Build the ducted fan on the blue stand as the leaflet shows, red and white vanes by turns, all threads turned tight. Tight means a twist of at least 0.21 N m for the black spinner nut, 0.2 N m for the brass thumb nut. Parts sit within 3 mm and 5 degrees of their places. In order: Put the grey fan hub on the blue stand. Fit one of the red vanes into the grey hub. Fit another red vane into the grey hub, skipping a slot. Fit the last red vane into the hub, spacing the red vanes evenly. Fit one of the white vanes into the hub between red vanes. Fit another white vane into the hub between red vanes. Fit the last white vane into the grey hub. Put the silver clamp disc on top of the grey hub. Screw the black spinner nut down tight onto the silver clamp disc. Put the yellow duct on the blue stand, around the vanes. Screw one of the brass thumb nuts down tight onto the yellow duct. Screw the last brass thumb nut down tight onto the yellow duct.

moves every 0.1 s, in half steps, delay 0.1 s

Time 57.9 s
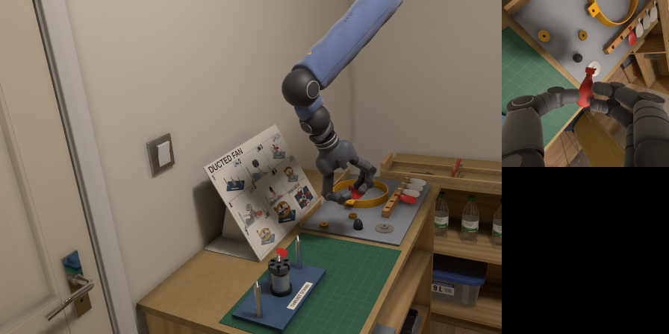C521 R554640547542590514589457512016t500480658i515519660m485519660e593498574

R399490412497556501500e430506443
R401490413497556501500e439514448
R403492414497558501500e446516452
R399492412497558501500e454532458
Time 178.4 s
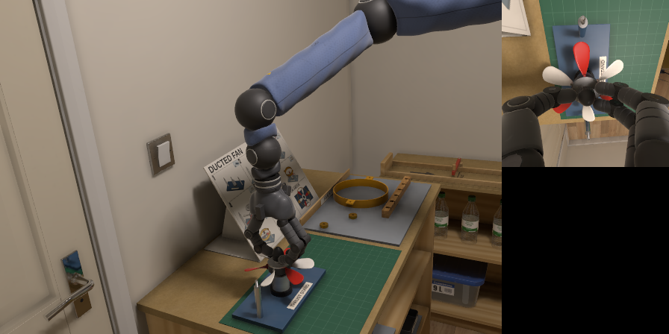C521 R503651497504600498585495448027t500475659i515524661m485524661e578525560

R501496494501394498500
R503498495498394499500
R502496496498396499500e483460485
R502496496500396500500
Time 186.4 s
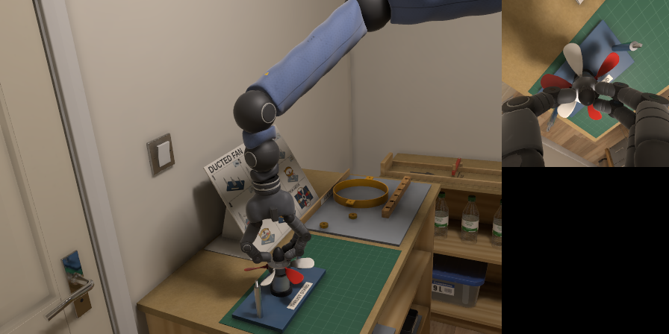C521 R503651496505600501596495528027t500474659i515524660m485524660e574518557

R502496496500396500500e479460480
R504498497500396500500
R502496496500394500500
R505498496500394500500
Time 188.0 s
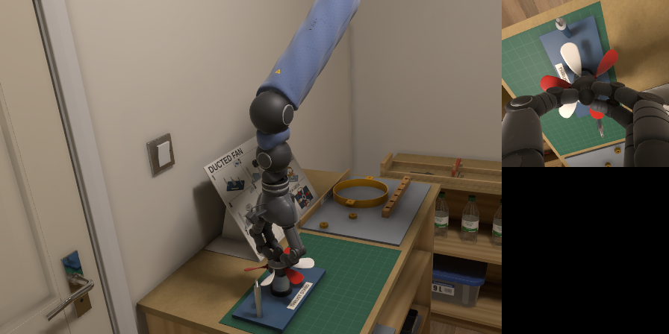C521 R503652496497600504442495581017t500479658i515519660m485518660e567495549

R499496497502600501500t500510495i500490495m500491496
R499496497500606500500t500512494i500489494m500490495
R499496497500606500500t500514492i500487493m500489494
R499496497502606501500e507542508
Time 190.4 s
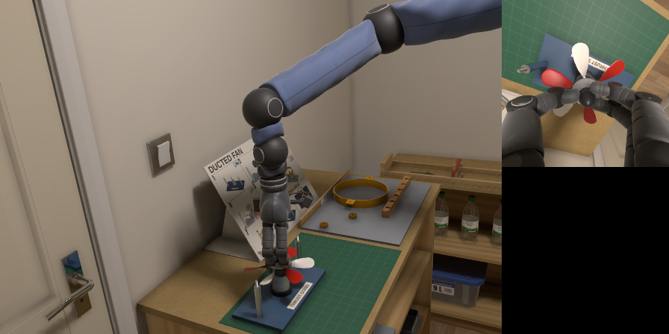C521 R504652497499600495470495405015t500481657i515515659m485521660e585534565

R496494498502530501500t500513494i500491495m500482492
hold
hold
Rt500510495i500495497m500486494
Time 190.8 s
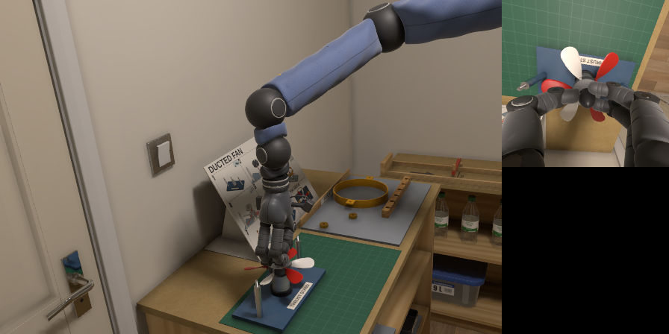C521 R504652496498600496458496409015t500480658i515513659m485522661e585533565

Rt500503498i500498499m500495498
Rt500499500i500501500m500501500
Rt500498500i500503500m500502500
R494496499t500497500i500504500m500503500
Rt500496500i500504499m500503499
Rt500496500i500509500m500503499
Ri500511501m500501500
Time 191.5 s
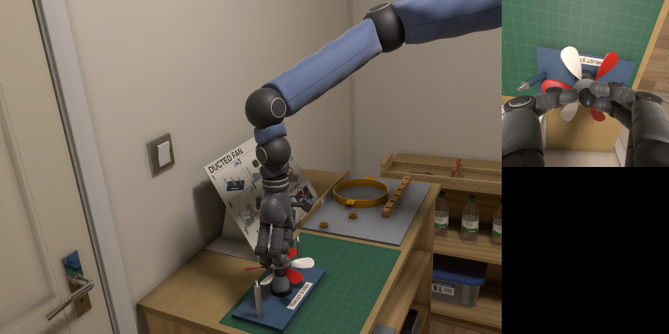C521 R504652497498600496458495410021t500477658i515516659m485525661e585533565

Ri500510501m500498500
Ri500505501
Ri500499501
Ri500497500
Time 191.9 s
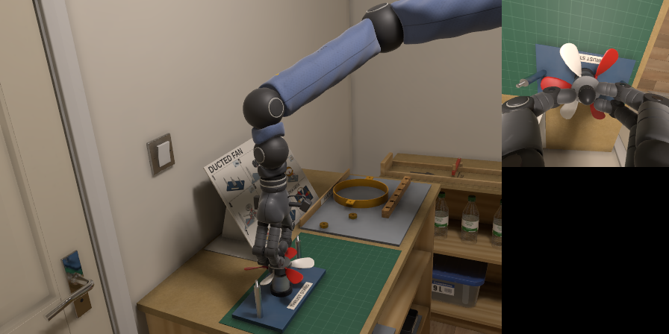C521 R503652497498600496458495410029t500474658i515527660m485524660e585533565

hold
hold
hold
Rt500504501i500495500m500495500
hold
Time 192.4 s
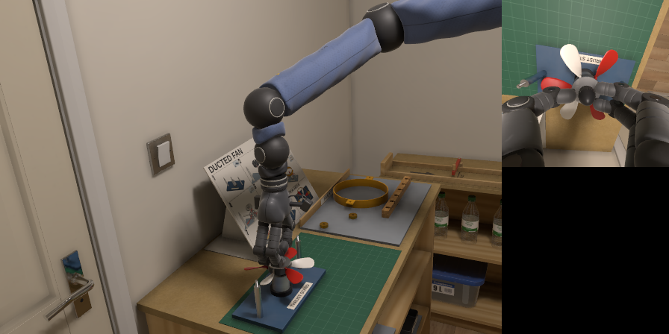C521 R503652497498600496458495409028t500474658i515524660m485524660e585533565

Rt500504500i500495500m500495500
Rt500504500i500495500m500495500
Rt500499500i500499500m500499500
Rt500504497i500496498m500496497
Rt500510494i500492496m500491495
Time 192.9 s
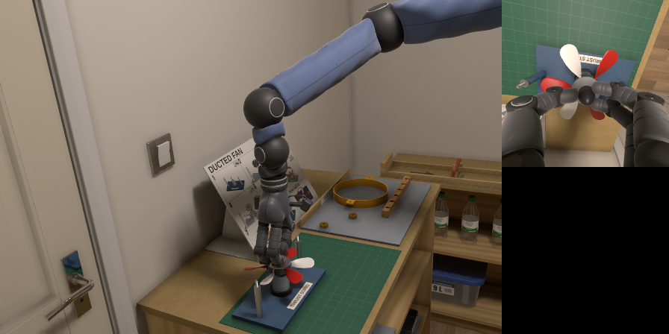C521 R503651497498600496458495409019t500478659i515519661m485519661e585532565

Rt500514492i500489494m500488494
hold
Rt500514493i500488494m500486494
hold
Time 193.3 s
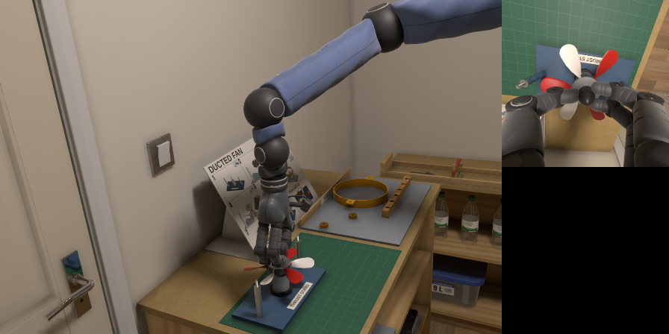C521 R503652497498600495458495410017t500479658i515518660m485519660e585533565

hold
R501496498500530500500
R504498497500560500500e504514500
R503496499502572501500e495492497
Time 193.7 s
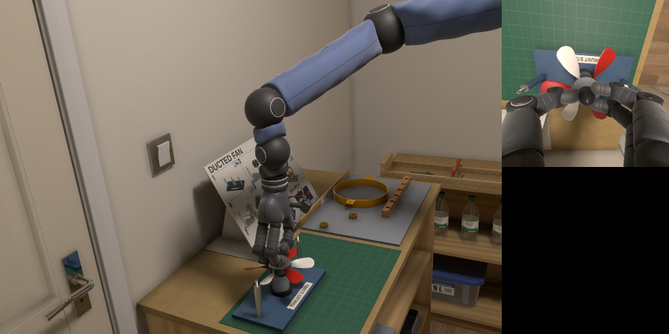C521 R504652496497600495445494416016t500479658i515517660m485519661e585533565

R500496500503574499500e493490496
R498496499500574500500
R497496501500570500500i500493496m500483492e502502501
R498496504500546500500
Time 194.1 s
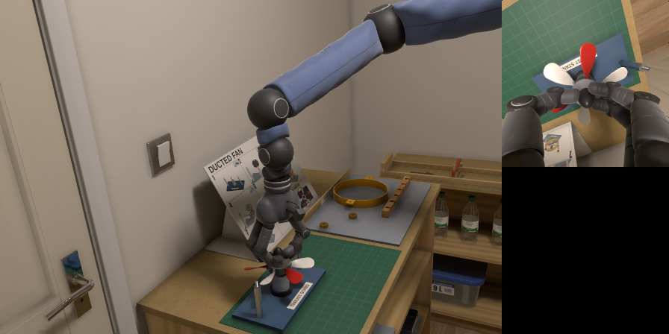C521 R504652496495600498409495460013t500480658i515512658m485521661e585533565

R498494504502520501500
Ri500497498m500483491
hold
Rt500509495i500498498m500486493
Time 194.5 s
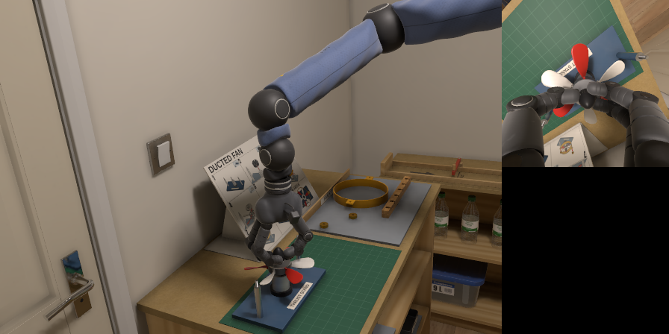C521 R504652495495600499406495467013t500480658i515511658m485521661e585533565

Rt500503498i500499499m500495498
Rt500499500i500501500m500500501
Rt500498500i500502500m500501500
Rt500497500i500504500m500502500
Rt500496500i500505500m500503499
Rt500494500i500514500m500505498
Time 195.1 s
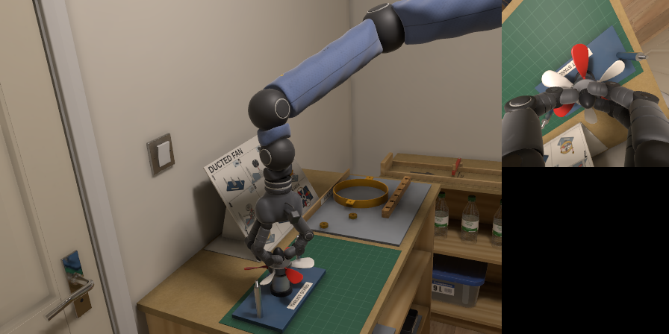C521 R504652495495600499406495467018t500478658i515512658m485524662e585533565

Rt500496500i500516501
Ri500515502m500501499
Ri500506502m500499500
Ri500499501m500498500
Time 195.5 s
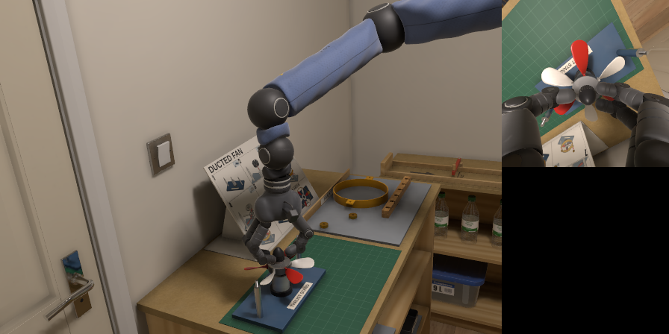C521 R504652497495600499405495468033t500473658i515529660m485528660e585533565

hold
Rt500500501i500497500
R501496498
hold
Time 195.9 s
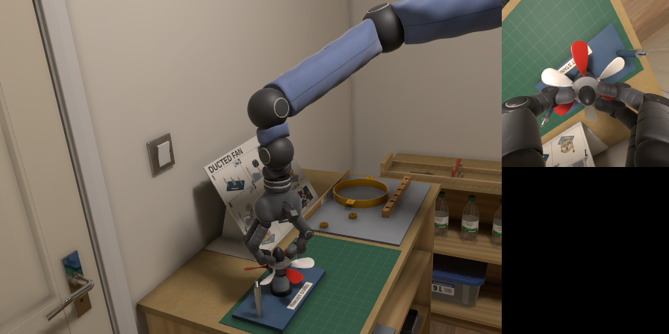C521 R504651497495600499406495468031t500473659i515526660m485526660e585533565

R501496498
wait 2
R502480496e497486501
R504458500
R514432521503500511500
R531422545506498523500e571454566
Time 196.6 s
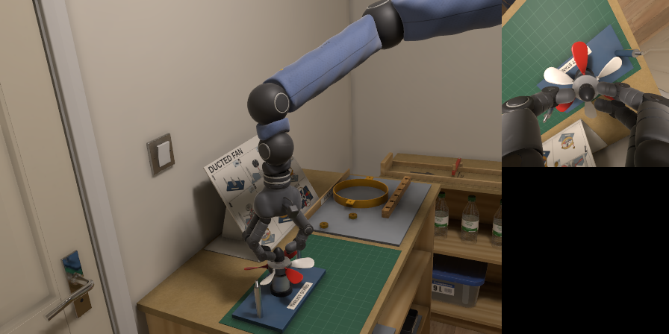C521 R504646497494600499406494468031t500473659i515526660m485526660e588528568

R547442570511496535500e595434581
R557472581515496541500e612442583
R561494586518496543500e626482574
R560502585523496546500e639516570
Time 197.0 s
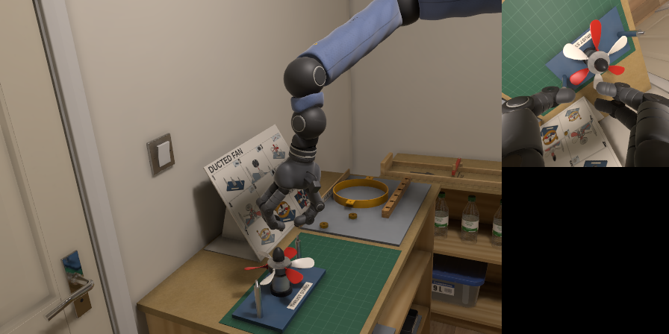C521 R513636513468595508411473464031t500473659i515526660m485526660e610517585

R557508581526498545500e647536565
R553506577525500538500e638536551
R549506571524500528500e622528539
R545504566524500524500e619532528
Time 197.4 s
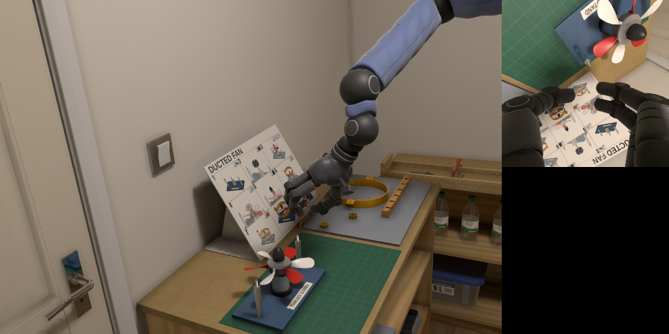C521 R524637531443579523421456456031t500473659i515526660m485526660e637523595

R549506575524502515500e627540528
R559506594522504505500e623522523
R565506608522504498500e610496519
R565504613520502492500e598480515
